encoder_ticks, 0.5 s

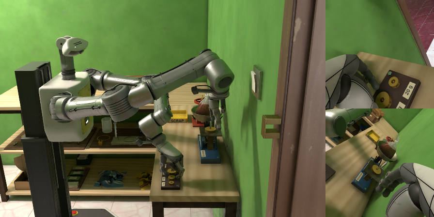R joints 92 64 -62 57 127 -94 -69, 715 -376 1087, 11 0 -99, 2 100 0, 69, tips 12 8 134, 26 93 136, 7 93 136, -11 43 71. L joints 97 -1 -80 66 -121 62 -115, 544 -325 824, 3 -2 -100, -86 51 -4, 24, tips 15 -23 122, 17 -79 124, 7 -47 80, -11 -44 72. Torso joints 590. Base. Camera 568 -1561 1556, -4 94 -33, 100 4 -3
3099,2781,1343,2696,3489,973,1264,69,12,8,134,26,93,136,7,93,136,-11,43,71,3154,2036,1136,2799,673,2755,745,24,15,-23,122,17,-79,124,7,-47,80,-11,-44,72,590,0,0,2048

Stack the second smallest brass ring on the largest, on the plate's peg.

3099,2780,1343,2694,3488,972,1263,70,12,8,134,26,93,136,7,93,136,-11,43,71,3146,2032,1128,2795,665,2747,750,20,16,-26,123,17,-74,124,7,-47,80,-11,-44,72,590,0,0,2048
